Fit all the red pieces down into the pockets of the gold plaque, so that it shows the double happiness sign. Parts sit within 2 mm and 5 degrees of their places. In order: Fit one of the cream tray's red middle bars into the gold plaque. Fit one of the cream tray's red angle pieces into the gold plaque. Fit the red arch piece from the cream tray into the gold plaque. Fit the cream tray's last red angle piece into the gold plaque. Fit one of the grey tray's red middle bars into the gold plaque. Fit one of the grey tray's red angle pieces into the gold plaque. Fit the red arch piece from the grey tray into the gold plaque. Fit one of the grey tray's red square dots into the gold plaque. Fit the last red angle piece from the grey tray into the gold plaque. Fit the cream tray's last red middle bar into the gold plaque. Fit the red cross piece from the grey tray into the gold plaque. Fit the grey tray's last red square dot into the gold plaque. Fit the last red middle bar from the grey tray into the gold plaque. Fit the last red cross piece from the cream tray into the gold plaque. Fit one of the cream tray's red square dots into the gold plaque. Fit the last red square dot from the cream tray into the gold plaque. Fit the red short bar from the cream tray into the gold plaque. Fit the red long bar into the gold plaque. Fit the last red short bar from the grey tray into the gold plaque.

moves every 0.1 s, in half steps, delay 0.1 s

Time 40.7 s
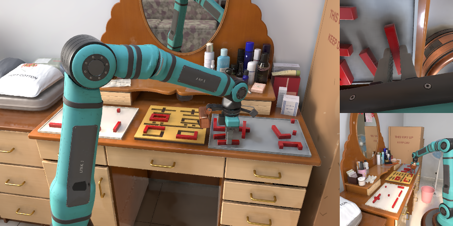C528 R556673501500600500499500400013

R456436540500506500500
R435450567500510500500
R420464582500510500500
R411480591500510500500
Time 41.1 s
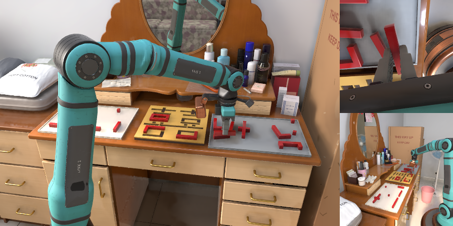C528 R551663506500600500496500400013

R409490593502510500500
R408498594502510500500
R407502594502510500500
R410508593502510502500
